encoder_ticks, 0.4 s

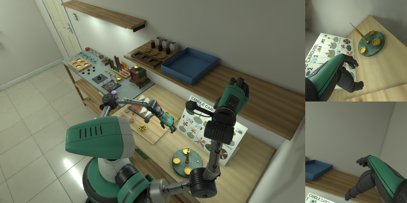R joints 128 39 -19 73 62 -96 25, 465 -303 677, 63 44 -64, 73 -4 68, 96, tips 15 -12 123, 21 106 124, 4 106 125, -13 107 122, -28 104 102. L joints 103 46 -82 113 94 -61 -9, 478 27 134, 12 4 -99, -27 96 0, 50, tips 15 -14 124, 24 -79 125, 6 -79 125, -10 -40 66, -21 -39 60. Torso joints 192. Base. Camera -23 -514 1133, 43 58 -70, 75 -66 -9
3502,2493,1829,2880,2758,954,2328,96,15,-12,123,21,106,124,4,106,125,-13,107,122,-28,104,102,3222,2573,1117,3331,3113,1354,1942,50,15,-14,124,24,-79,125,6,-79,125,-10,-40,66,-21,-39,60,192,0,0,2048

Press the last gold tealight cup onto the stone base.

3501,2493,1829,2880,2758,954,2328,96,15,-12,123,21,106,124,4,106,125,-13,107,122,-28,104,102,3185,2614,1135,3145,3218,1323,1649,50,15,-14,125,24,-80,125,6,-79,125,-10,-40,65,-21,-39,59,192,0,0,2048
